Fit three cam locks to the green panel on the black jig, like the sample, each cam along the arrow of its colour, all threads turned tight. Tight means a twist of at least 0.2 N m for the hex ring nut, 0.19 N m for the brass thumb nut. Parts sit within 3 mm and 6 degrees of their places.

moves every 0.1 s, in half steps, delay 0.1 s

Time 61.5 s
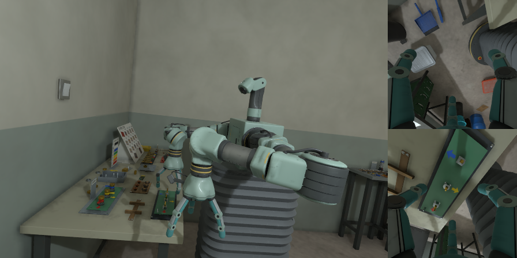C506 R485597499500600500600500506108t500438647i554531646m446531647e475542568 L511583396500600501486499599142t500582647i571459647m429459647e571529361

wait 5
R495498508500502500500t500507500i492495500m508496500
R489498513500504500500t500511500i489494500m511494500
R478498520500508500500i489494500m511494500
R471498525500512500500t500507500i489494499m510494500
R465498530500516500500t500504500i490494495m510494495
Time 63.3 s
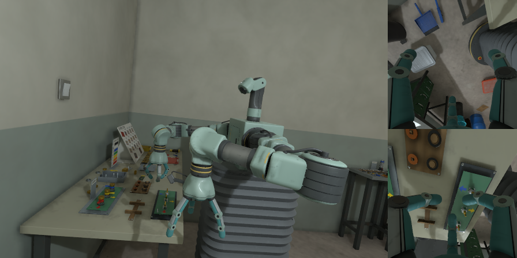C506 R463597516500600500597500475041t500471634i525514633m476514633e477541584 L511583396500600500486499599142t500582647i571459647m429459647e571529361

R440500548500526502500t500496502i499500500m501500500e507502525
R443508546500526500500t500502497i500500501m499500500e506504519
R449518543500526500500t500501497i505503503m494503503
R462532532500522500500
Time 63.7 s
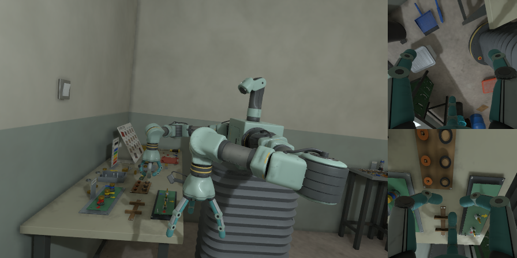C506 R452598524500600500592500460034t500472634i521512632m479512631e479541589 L511583396500600501486499599142t500582647i571459647m429459647e571529361

R476542521500518502500
R489542511500512502500
R495538506
R502528502
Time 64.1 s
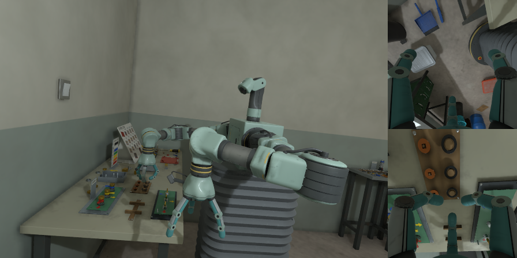C506 R447606527500600500587500450037t500473633i523513632m477513633e480546590 L511583396500600500486499599142t500582647i571459647m429459647e571529361

R502520502500502500500
R502510502
hold
hold
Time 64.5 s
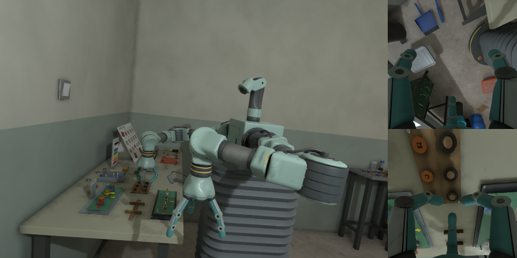C506 R447609527500600500586500449037t500473633i523513632m477513633e481548590 L511583396500600501486499599142t500582647i571459647m429459647e571529361

hold
R502518500
R502538500
R504548500500498500500
R504540500
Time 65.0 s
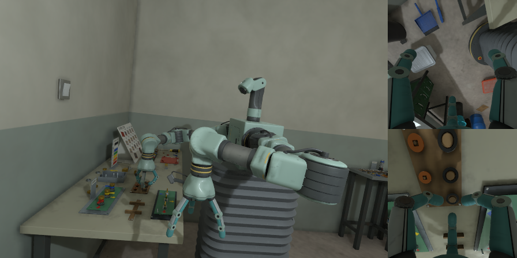C506 R447614527500600500586500449037t500473633i523513632m477513633e481550589 L511583396500600501486499599142t500582647i571459647m429459647e571529361

R502522500
R502510502
hold
hold
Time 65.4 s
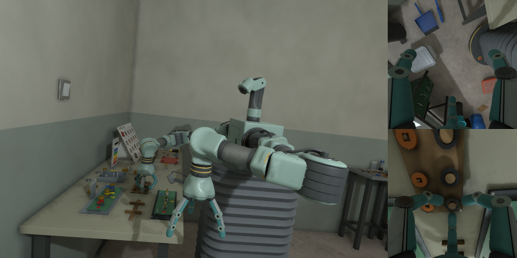C506 R447618527500600500587500450037t500473633i523513632m477513633e482554589 L511583396500600501486499599142t500582647i571459647m429459647e571529361

hold
Rt500505500i496498500m504498500
Rt500506500
Ri496498500m505498500
Rt500503500i496498500m505497500
Rt500502500i496498500m504497500
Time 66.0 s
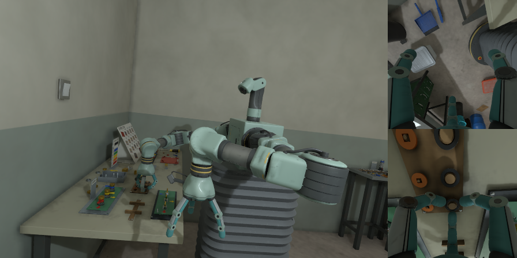C506 R447618527500600500587500450028t500478633i520511632m481511633e482554589 L511583396500600501486499599142t500582647i571459647m429459647e571529361

Rt500503500i496498500m504497500
Rt500499499i499499499m502499499
Rt500501498i497498498m504498497
R502496502t500502498i496498497m505497496
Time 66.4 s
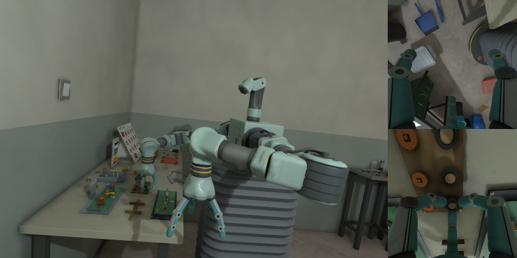C506 R447618527500600500587500450024t500479633i517510633m483510633e482554589 L511583396500600501486499599142t500582647i571459647m429459647e571529361

R502482502t500504499i495498498
R502460500t500503499i497499499m503498499
R504430496500496500500
R513412487500492500500
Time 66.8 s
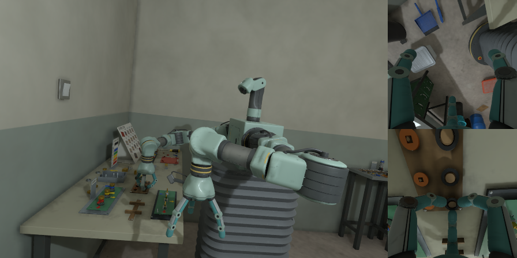C506 R447615527500600500587500450023t500479633i517510632m484509632e481552589 L511583396500600501486499599142t500582647i571459647m429459647e571529361

R535422458500482500500i497498498
R558448428500474500500
R575476402500468500500
R580490396500468500500
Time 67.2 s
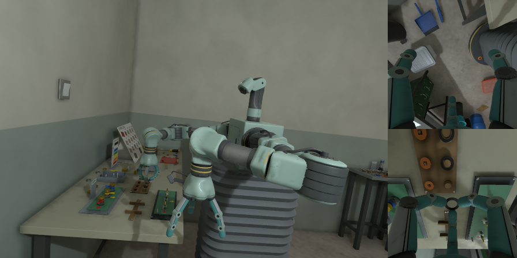C506 R452603521500600500591500458023t500479632i517510633m484509633e479544586 L511583396500600500486500599142t500582647i571459647m429459647e571529361

R580496394500468500500
R580498394498468500500
R580498394498468500500
R580498396498468498500
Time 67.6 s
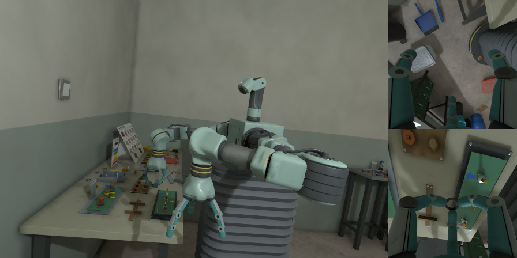C506 R466602501499600500597501477023t500479632i517510633m484509633e475544571 L511583396500600501486499599142t500582647i571459647m429459647e571529361

R575502406500472500500e503510400
R563508420500476500500e507514414
R544518446500482500500e508520441
R523524472m502497498
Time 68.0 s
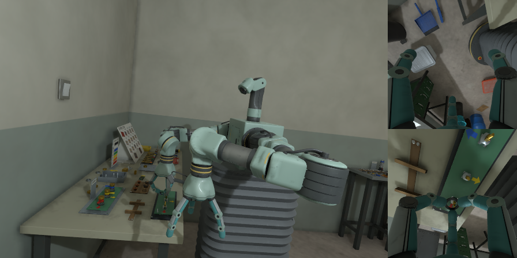C506 R478602483500600500600500495023t500479632i517510633m484509633e475545554 L511583396500600501486499599142t500582647i571459647m429459647e571529361

R509520491
hold
hold
hold
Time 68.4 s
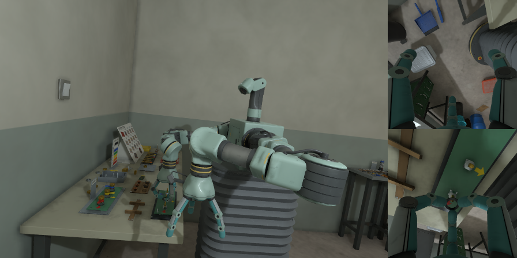C506 R481606479500600500600500499023t500479633i517510632m484509633e476548550 L511583396500600500486500599142t500582647i571459647m429459647e571529361

hold
R504512502
R506528503
R506538503
R504536502
